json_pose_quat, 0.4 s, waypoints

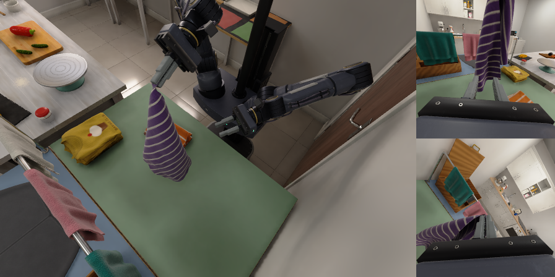R 561 55 1402, 93 16 -34, 37 -47 80, 2. L 406 166 1137, 86 -46 -22, -47 -88 0, 32. Base. Camera 773 366 1747, -43 -29 -86, -65 75 7
{"right": {"position": [0.561, 0.055, 1.402], "rotation": [0.236, 0.681, 0.455, 0.523], "gripper": 0.002}, "left": {"position": [0.406, 0.166, 1.137], "rotation": [0.152, 0.757, -0.189, 0.608], "gripper": 0.032}, "base": [0.000, 0.000, 0.000]}

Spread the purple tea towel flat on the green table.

{"right": {"position": [0.561, 0.055, 1.403], "rotation": [0.236, 0.680, 0.456, 0.523], "gripper": 0.000}, "left": {"position": [0.406, 0.167, 1.137], "rotation": [0.152, 0.758, -0.188, 0.606]}, "base": [0.000, 0.001, 0.000]}
